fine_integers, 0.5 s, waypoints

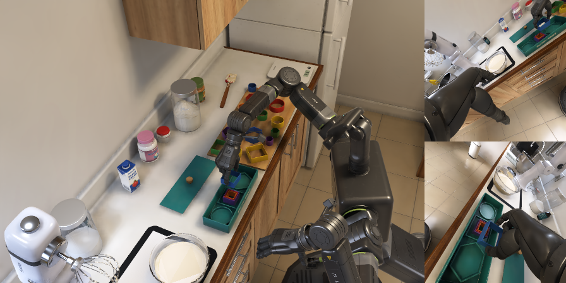R 483 -68 102, 0 -1 -100, 43 90 -1, 35, tips 15 13 124, 15 81 126, 6 45 63, -10 43 56, -22 42 51. L 303 374 283, 0 0 -100, -94 34 0, 96, tips 15 12 123, 21 -106 124, 4 -106 125, -13 -107 122, -28 -104 102. Base. Camera 371 1023 1331, 11 -72 -69, -99 -10 -6
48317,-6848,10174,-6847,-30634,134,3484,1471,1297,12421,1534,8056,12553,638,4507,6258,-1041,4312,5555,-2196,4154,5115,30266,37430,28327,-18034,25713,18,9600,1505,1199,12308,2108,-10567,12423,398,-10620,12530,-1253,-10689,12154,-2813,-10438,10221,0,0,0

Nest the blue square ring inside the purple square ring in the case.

48400,-3003,7946,-5266,-30976,32,1991,1529,2791,12234,1650,6611,12355,640,4509,6249,-1065,4347,5527,-2125,4073,5138,30285,37393,28338,-18026,25708,15,9600,1506,1198,12309,2108,-10565,12424,398,-10619,12530,-1253,-10689,12154,-2813,-10438,10221,5,4,3
